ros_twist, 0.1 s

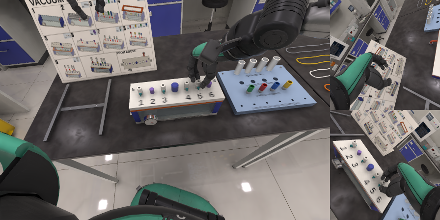R 458 29 945, 0 2 -100, 67 74 1, 17, tips 16 30 125, 24 62 125, 6 62 125, -10 42 57, -22 41 52. L 507 351 1087, 0 0 -100, -94 34 0, 36, tips 15 -21 124, 24 -72 125, 7 -73 125, -10 -40 66, -22 -39 59. Base. Head 17 46. Camera 154 24 1231, 52 21 -83, 29 -96 -5

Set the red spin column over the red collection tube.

right_twist: {linear: {x: 0.033, y: -0.073, z: 0.083}, angular: {x: 0.00, y: 0.00, z: -0.13}}
right_gripper: {position: 0.024}
right_thumb: {thumb_x: 0.000, thumb_y: 0.000, thumb_z: 0.000}
right_index: {index_x: 0.000, index_y: 0.000, index_z: 0.000}
right_middle: {middle_x: 0.000, middle_y: 0.000, middle_z: 0.000}
right_ring: {ring_x: 0.000, ring_y: 0.000, ring_z: 0.000}
right_little: {little_x: 0.004, little_y: -0.013, little_z: 0.025}
left_twist: {linear: {x: 0.000, y: 0.000, z: 0.000}, angular: {x: 0.00, y: 0.00, z: 0.00}}
left_gripper: {position: 0.036}
left_thumb: {thumb_x: 0.000, thumb_y: 0.000, thumb_z: 0.000}
left_index: {index_x: 0.000, index_y: 0.000, index_z: 0.000}
left_middle: {middle_x: 0.000, middle_y: 0.000, middle_z: 0.000}
left_ring: {ring_x: 0.000, ring_y: 0.000, ring_z: 0.000}
left_little: {little_x: 0.000, little_y: 0.000, little_z: 0.000}
cmd_vel: {linear: {x: 0.000, y: 0.000}, angular: {z: 0.00}}
head: {pan: 0.00, tilt: 0.00}
